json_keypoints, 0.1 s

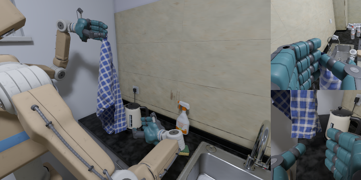R 497 -277 1025, 30 90 -31, 95 -32 -1, 50, tips 0 -39 180, 43 37 183, 14 37 183, -14 37 183, -43 37 183. L 537 6 1573, 41 -89 -22, -90 -35 -26, 0, tips 0 23 176, 43 2 181, 14 2 181, -14 2 181, -43 2 181. Camera -59 -652 1515, 76 55 -34, 58 -81 -3
{"right": {"points": [461.1, -385.5, 1061.7, 463.9, -266.0, 1025.1, 530.1, -288.1, 1024.6], "thumb": [0.0, -39.0, 180.0], "index": [42.7, 36.6, 183.4], "middle": [14.2, 36.6, 183.4], "ring": [-14.2, 36.6, 183.4], "little": [-42.7, 36.6, 183.4]}, "left": {"points": [487.8, 111.8, 1600.1, 527.8, 2.1, 1570.7, 545.8, 9.1, 1575.9], "thumb": [0.0, 22.6, 176.4], "index": [42.7, 1.6, 181.3], "middle": [14.2, 1.6, 181.3], "ring": [-14.2, 1.6, 181.3], "little": [-42.7, 1.7, 181.3]}}

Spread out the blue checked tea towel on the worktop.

{"right": {"points": [461.0, -385.2, 1061.8, 463.7, -265.7, 1025.2, 530.1, -287.8, 1024.7], "thumb": [0.0, -38.5, 179.9], "index": [42.7, 36.9, 183.2], "middle": [14.2, 36.9, 183.2], "ring": [-14.2, 36.9, 183.2], "little": [-42.7, 36.9, 183.2]}, "left": {"points": [486.1, 111.0, 1604.0, 526.5, 0.7, 1577.3, 544.5, 7.9, 1582.4], "thumb": [0.0, 7.3, 170.4], "index": [42.7, 7.6, 178.4], "middle": [14.2, 7.6, 178.4], "ring": [-14.2, 7.5, 178.4], "little": [-42.7, 7.6, 178.4]}}
